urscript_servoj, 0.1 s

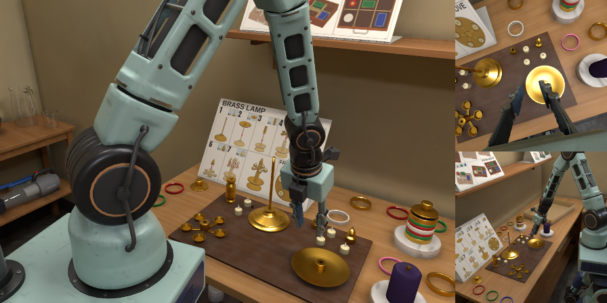R joints 42 29 8 130 32 4 131, 420 -233 129, 32 -10 -94, -30 -95 0, 42. Torso joints 408. Base. Camera -314 -284 624, 86 31 -41, 35 -94 2
servoj([0.7262, 0.4976, 0.1411, 2.2625, 0.5622, 0.0699, 2.2797])
rq_move(178)
set_torso([0.408])
set_base([0.000, 0.000, 0.0000])

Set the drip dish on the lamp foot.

servoj([0.8797, 0.6084, 0.2376, 2.2406, 0.5513, -0.0224, 2.2194])
